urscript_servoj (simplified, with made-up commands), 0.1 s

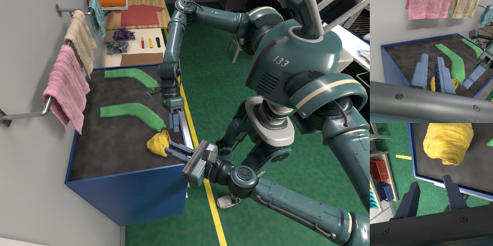R joints 99 21 -109 96 -70 43 53, 446 59 1060, 0 53 -85, 22 -83 -52, 40. L joints 60 86 -74 127 163 0 98, 476 218 1172, 73 -66 -17, -67 -74 1, 13. Torso joints 503. Base. Camera 506 489 1639, -14 -60 -79, -98 18 4
right: servoj([1.7302, 0.3654, -1.9033, 1.6842, -1.2181, 0.7532, 0.9331])
right: rq_move(163)
left: servoj([1.0530, 1.4936, -1.2949, 2.2115, 2.8363, -0.0055, 1.7065])
left: rq_move(226)
set_torso([0.503])
set_base([0.000, 0.000, 0.0000])

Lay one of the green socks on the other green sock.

right: servoj([1.7674, 0.3891, -1.8860, 1.7007, -1.2034, 0.8076, 0.8955])
